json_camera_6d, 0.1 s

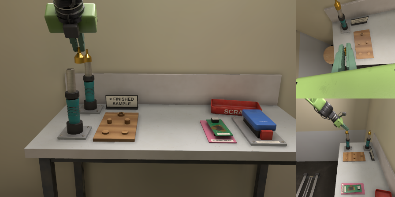R -185 -131 738, -6 51 86, 100 -2 8, 7. Camera 340, 0 -95 -30
{"arm": {"position": [-0.185, -0.131, 0.738], "rotation": [-0.061, -0.860, 0.507, 0.996, -0.022, 0.082], "gripper": 0.007}}

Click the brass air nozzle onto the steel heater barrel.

{"arm": {"position": [-0.209, -0.134, 0.743], "rotation": [-0.062, -0.861, 0.505, 0.996, -0.022, 0.084], "gripper": 0.000}}
